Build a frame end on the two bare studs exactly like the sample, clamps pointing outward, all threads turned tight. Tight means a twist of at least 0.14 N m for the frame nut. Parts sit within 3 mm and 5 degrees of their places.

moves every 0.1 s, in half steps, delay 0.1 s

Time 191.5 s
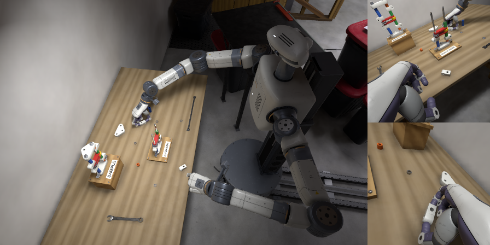C556 R427791442510596475416495446021t517522607i517571607m506545562r490542556l478542551e512733509 L506756343509594533594503465016t518474607i517432608m506456574r490460566l479461559e601706290

hold
Rt500505498i501494498
Rt500502500i500498500
Rt500499500i500501500
Rt500496500i500503500
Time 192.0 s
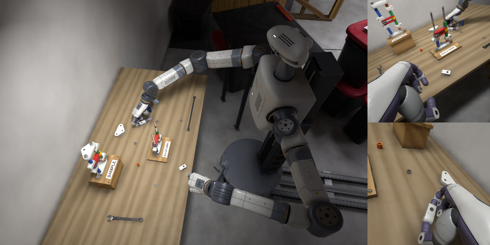C556 R427791442510596475416495446021t517522607i517571608m506545562r490542556l478542551e512733510 L506756343509594533594503465016t518474607i517432608m506456574r490460566l479461559e601706290

Rt498495500i500505499
Rt497494500i499506499m500499505r500500503l501498502
Rt499497500i499504500m500498507r500499504l500499502
Rt501499500m500499508r500498507l501498505
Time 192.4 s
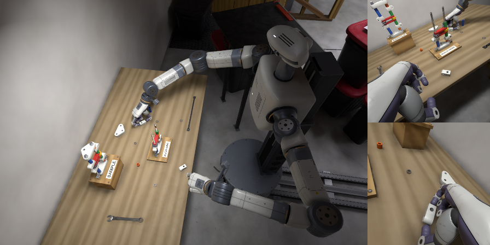C556 R427791442510596475416495446030t514516607i516578607m506544567r490542558l478541553e512733510 L506756343509594533594503465016t518474607i517432608m506456574r490460566l479461559e601706290

Rm500500506r500500504l500499504
Rm500500505r500500504
Rr500500502l500500502
Rr500500502
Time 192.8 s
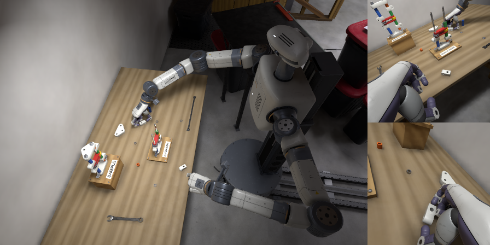C556 R427791442510596475416495446030t516516607i516578607m506543573r490541563l478539557e512733510 L506756343509594533594503465016t518474607i517432608m506456574r490460566l479461559e601706290

R500498498r500500502l500500502
R500490500
R500478500500502500500r500499501
R502468502500510500500r500499501l501500501
R504466502500518500500
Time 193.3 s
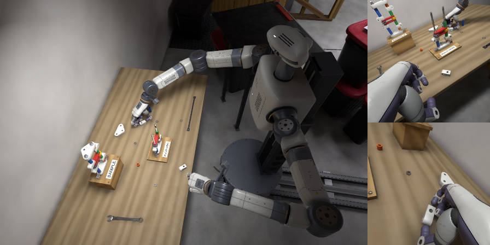C556 R427788442509596475415495447030t516516607i516578607m506543574r490541566l478539559e512731511 L506756343509594533594503465016t518474607i517432608m506456574r490460566l479461559e601706290

R504470502498528500500e498464528
R504480504498536498500e500466526
R504488504498540498500
R506492502498540500500
